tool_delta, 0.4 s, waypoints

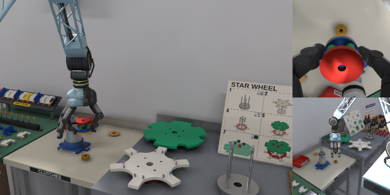R -250 453 1040, 0 100 0, -95 0 -31, 51, tips 0 -39 176, 30 95 176, 0 36 178, -30 95 176. Base. Camera 595, 0 29 96, 100 -1 0

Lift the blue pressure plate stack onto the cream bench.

R500500542499501500485t500514497i500500500m500480495r500500500 B500500500
